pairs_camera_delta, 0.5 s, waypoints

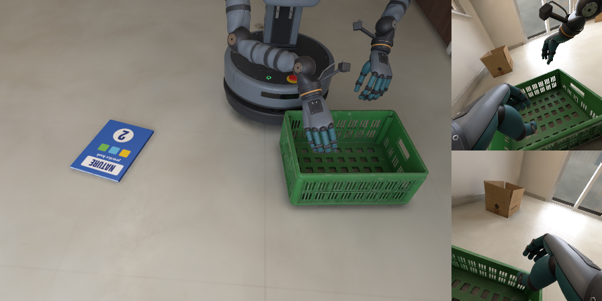R 295 -24 953, 37 74 57, -6 63 -78, 36, tips 15 22 124, 21 72 126, 4 73 126, -12 73 122, -27 75 109. L 444 -193 1108, -33 76 56, -6 -61 79, 36, tips 15 -22 124, 21 -72 125, 4 -73 125, -12 -73 122, -27 -75 109. Camera 954, 1 -68 -74

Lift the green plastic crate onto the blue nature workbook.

R: position x=+67 y=+22 z=-26 rotation rx=-1.8 ry=+2.5 rz=-2.2 grip=+1 thumb thumb_x=+0 thumb_y=-1 thumb_z=+1 index index_x=+0 index_y=+0 index_z=+0 middle middle_x=+0 middle_y=+0 middle_z=+0 ring ring_x=+0 ring_y=+0 ring_z=+0 little little_x=+0 little_y=+0 little_z=+0 | L: position x=+46 y=-22 z=+17 rotation rx=-3.6 ry=-6.7 rz=+2.6 grip=+1 thumb thumb_x=+0 thumb_y=+0 thumb_z=+0 index index_x=+0 index_y=+1 index_z=+0 middle middle_x=+0 middle_y=+1 middle_z=+0 ring ring_x=+0 ring_y=+0 ring_z=+0 little little_x=+0 little_y=+0 little_z=+0
